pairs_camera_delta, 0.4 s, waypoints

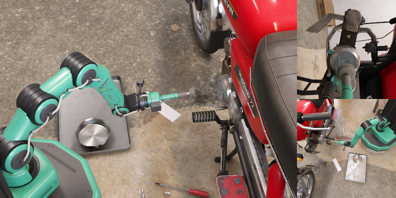R 165 -24 1686, 98 -17 4, -8 -64 -77, 40. Camera 1577, -2 -66 -75

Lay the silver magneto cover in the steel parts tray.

position x=+80 y=-6 z=+0 rotation rx=+0.3 ry=+0.8 rz=+0.2
